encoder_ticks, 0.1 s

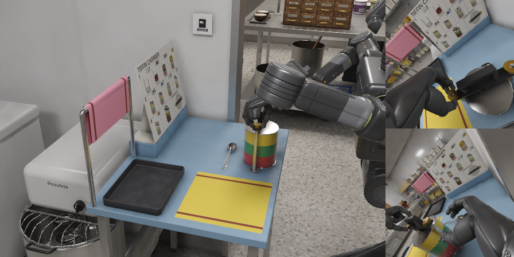R joints 15 93 -48 132 -110 -18 -100, 364 -198 988, 13 97 -21, 99 -13 0, 40, tips 15 20 124, 24 75 125, 6 74 125, -10 41 66, -21 39 59. L joints 117 25 -103 126 70 -82 103, 395 31 1016, -1 0 -100, -100 1 1, 19, tips 15 -27 124, 24 -62 125, 7 -60 125, -10 -40 59, -21 -40 54. Torso joints 279. Base. Camera 234 1314 1642, 26 -85 -45, -96 -29 0
2219,3106,1506,3545,797,1839,908,40,15,20,124,24,75,125,6,74,125,-10,41,66,-21,39,59,3381,2331,880,3481,2845,1114,3224,19,15,-27,124,24,-62,125,7,-60,125,-10,-40,59,-21,-40,54,279,0,0,2048

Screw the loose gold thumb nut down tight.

2218,3108,1506,3545,795,1838,911,40,15,20,124,24,75,125,6,74,125,-10,41,65,-21,39,59,3360,2423,887,3495,2833,1282,2927,5,16,-38,121,23,-54,123,6,-55,122,-10,-41,57,-21,-41,52,279,0,0,2048
